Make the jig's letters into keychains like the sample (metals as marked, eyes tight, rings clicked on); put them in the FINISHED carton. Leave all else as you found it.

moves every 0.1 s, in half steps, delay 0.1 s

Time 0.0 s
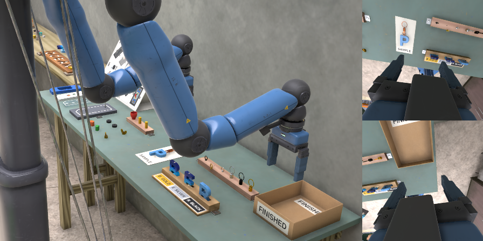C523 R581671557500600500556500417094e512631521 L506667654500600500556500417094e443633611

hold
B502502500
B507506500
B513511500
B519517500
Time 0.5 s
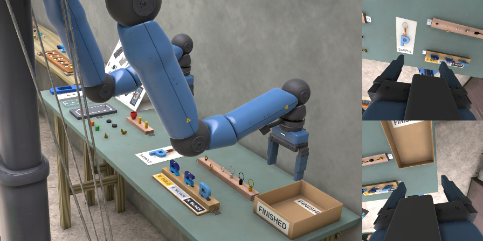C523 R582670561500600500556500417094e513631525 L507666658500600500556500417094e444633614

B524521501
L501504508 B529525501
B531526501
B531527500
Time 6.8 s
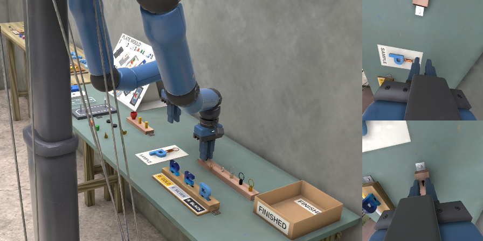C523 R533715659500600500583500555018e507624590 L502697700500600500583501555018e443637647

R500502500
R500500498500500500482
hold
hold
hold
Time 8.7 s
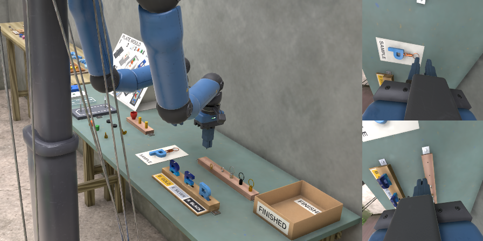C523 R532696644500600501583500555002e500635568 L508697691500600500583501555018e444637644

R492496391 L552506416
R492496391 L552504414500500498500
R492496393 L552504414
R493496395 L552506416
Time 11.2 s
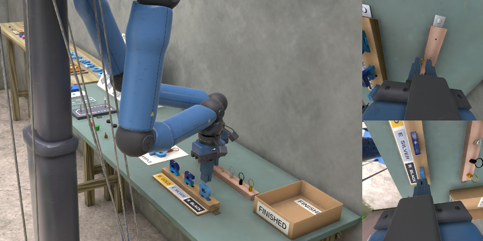C523 R529701592499600500583500555002e478637531 L537714643500600500583500555018e461633636

R500512500
R500508500
hold
L500500500
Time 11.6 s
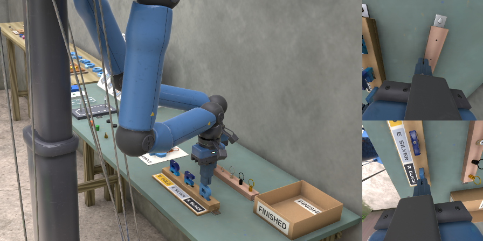C523 R529702592500600500583500555002e478637531 L537715643500600500583500555002e461632636

hold
hold
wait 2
L500490500
L500478500
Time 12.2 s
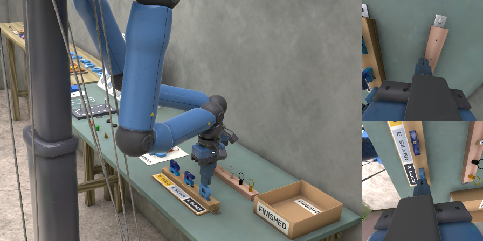C523 R529702592500600500583500555002e478637531 L537714643500600500583500555002e461633636

L498460500
L494444497
L486440495
L475446490
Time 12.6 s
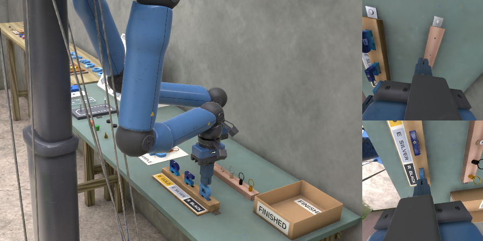C523 R529702592500600500583500555002e478637531 L536703643501600500583500555002e457634636

L459458484
L446470479
L430482474
L419490469
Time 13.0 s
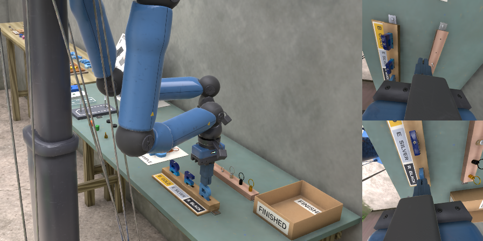C523 R529702592500600500583500555002e478637531 L526696639501600500583499555002e444637634

L421492469
L430494472
L444496477
L457498482
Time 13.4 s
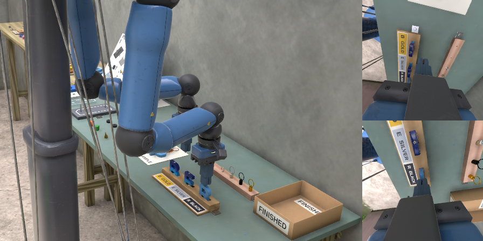C523 R529702592500600500583500555002e478637531 L510694633500600500584500555002e428639633

L471498489
L482500494
L494500497
hold
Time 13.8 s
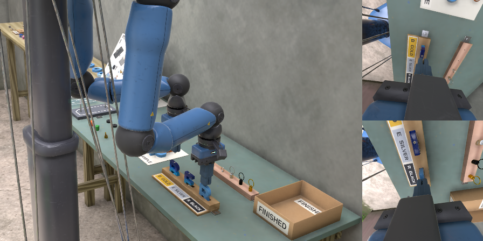C523 R529702592500600500583500555002e478637531 L504694631500600500584500555002e424639633

L500500500
hold
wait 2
L502508500
L502518498
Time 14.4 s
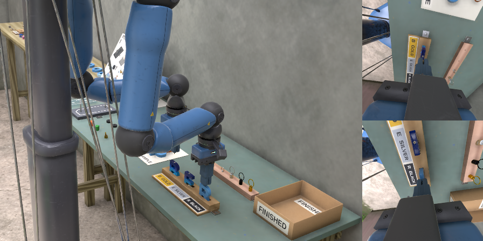C523 R529702592500600500583500555002e478637531 L504695630500600500583500555002e424639633

L502526496
L504532496
L502526498
L502518498
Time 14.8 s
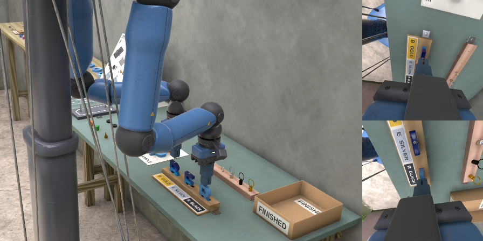C523 R529702592500600500583500555002e478637531 L504701630500600500583500555002e425639633

L500512500
L500508500
L500504500
hold
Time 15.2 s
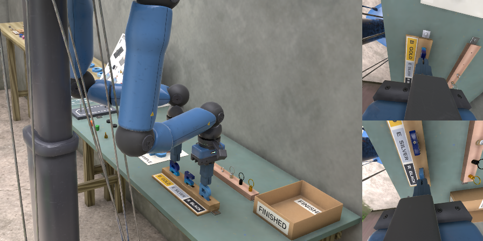C523 R529702592500600500583500555002e478637531 L505702630500600500583500555002e425639633

hold
L500504500500544500500
L500504500500588500500
L500504500500602500500
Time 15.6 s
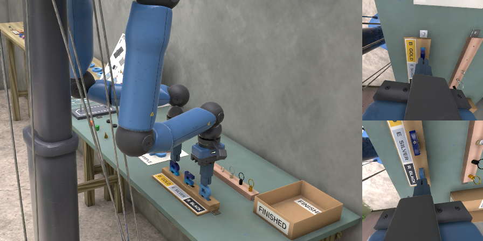C523 R529702592500600500583500555002e478637531 L504702630500600500597500526002e425639634

R500504500500508500500 L500504500500604500500
R500504500500544500500 L500504500498604500500
R500504500500580500500 L502504500498606500500
R500504500500596500500 L502504500500606500500
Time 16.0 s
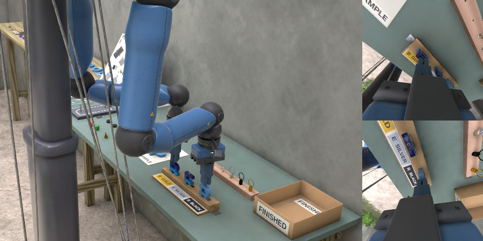C523 R529702592500600500596500527002e478637531 L504702630500600500586500449002e425639633

R500504500500602500500 L502504500500604500500
R500504500500602500500 L502504500500604500500
R500504500500600500500 L502504500500604500500
R500504500500600500500 L502504500500604500500
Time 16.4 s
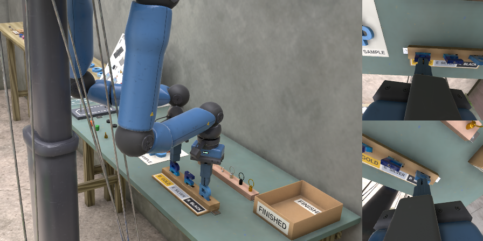C523 R529702592500600500583500445002e478637531 L504702630499600500516500401002e425639633

R500504500500602500500 L502504500500606500500
R502504500500602500500 L502504500498606498500
R502504500500602500500 L502504500498604498500
R502504500500602500500 L502504498500604498500
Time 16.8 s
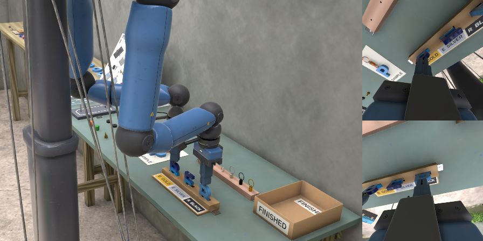C523 R529702592500600500521500402002e479637531 L504703630500600500441500419002e425639633

R502504498500600500500 L502504498500604500500
R502504498500602500500 L502504498498606500500
R502504498500602500500 L502504498498606500500
R502504498500602498500 L500504498498604500500
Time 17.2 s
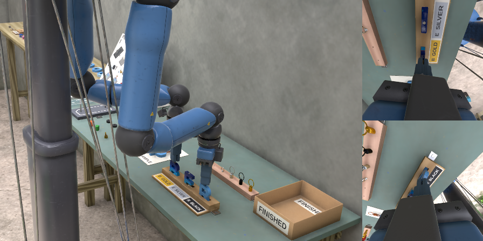C523 R529702593499600500448500415002e478637531 L504703630500600500401500486002e425639633

R500504498500602498500 L500504498498604500500
R500504498498602500500 L500502498500604500500
R502504498498602500500 L500502498500606500500
R500504498500600500500 L500502498498606500500
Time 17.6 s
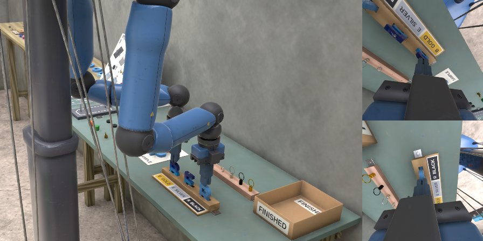C523 R529703593500600500406500466002e479637531 L505703630500600501415499552002e425639634

R500504496500602500520 L500502498498604500520
R500504496498602500500 L500502498500604500500
R500504498498594500500 L500502500500598500500
R500500500500558500500 L500502500498562500500
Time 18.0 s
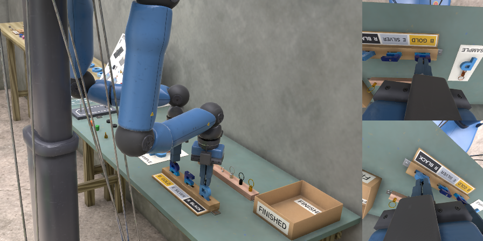C523 R529703592500600500408500539022e478637531 L505703630500600501475499597016e425639634

R500496500500512500500 L500498500498514500500
R500496500500458500500 L500496500500456500500
R500498500500412500500 L500498500500412500500
R500500500500394500500 L500500500500394500500
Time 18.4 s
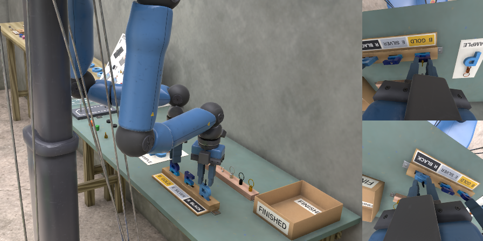C523 R529702592500600500401500514022e478637531 L505703630500600500452500588022e425639633

R500500500500392500500 L500500500500390500500
R500500500500390500500 L500500500500390500500
R500500500500390500500 L500500500500390500500
R500500500500390500500 L500500500500392500500
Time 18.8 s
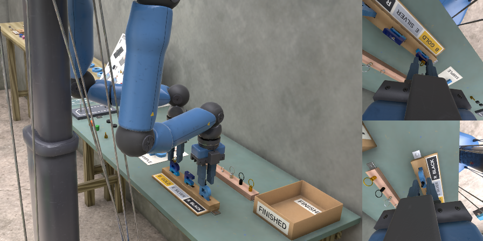C523 R529703592500600500423500436022e478637531 L505703630500600500402500522022e425639634

R500500500500390500500 L500500500500392500500
R500500500500390500500 L500500500500390500500
R500500500500392500500 L500500500500390500500
R500500500500392500500 L500500498500390500500
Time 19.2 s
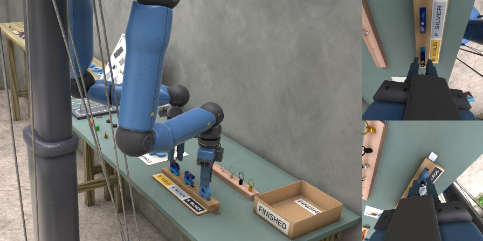C523 R529703592500600500496500400022e478637531 L505703630500600500418500443022e425639633

R500500500500390500500 L500500498500390500500
R500500500500390500500 L500500500500390500500
R500498500500390500500 L500498500500392500500
R500498500500390500500 L500498500500392500500
